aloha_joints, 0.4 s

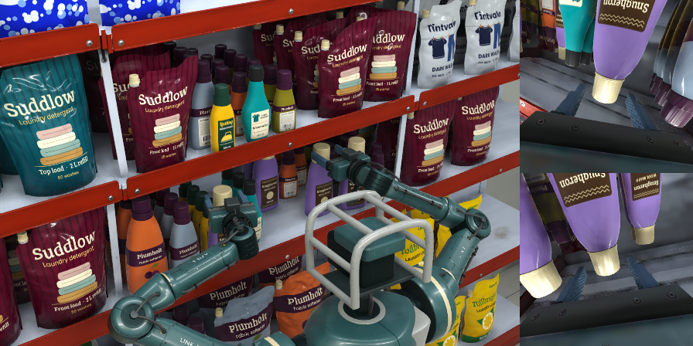R joints 110 70 -70 124 42 -66 60, 512 -290 1251, 100 -1 0, 1 100 0, 73. L joints 125 47 -82 129 44 -68 81, 459 80 1251, 94 -33 -1, 33 94 -1, 73. Torso joints 284. Base. Camera -830 854 2121, 73 -50 -47, -56 -83 0
[2.185, 0.823, -1.437, 2.255, 0.773, -1.186, 1.405, 0.66, 1.916, 1.218, -1.228, 2.156, 0.738, -1.145, 1.056, 0.67, 0.284, 0.000, 0.000, 0.000]

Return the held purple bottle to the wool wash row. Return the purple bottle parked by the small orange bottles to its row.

[2.174, 0.786, -1.478, 2.191, 0.730, -1.143, 1.411, 0.66, 1.921, 1.179, -1.275, 2.086, 0.705, -1.100, 1.059, 0.67, 0.284, 0.000, 0.000, 0.000]
